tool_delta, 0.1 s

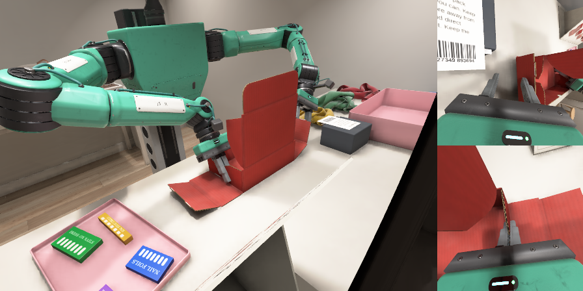R -7 381 526, 35 83 -44, -78 0 -62, 2. L 269 338 747, -23 74 -63, -79 -52 -33, 50. Base. Camera 1184, -4 46 89, 100 9 0

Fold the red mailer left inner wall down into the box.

R494502511500503499498 L512528531492500500501 B500500500
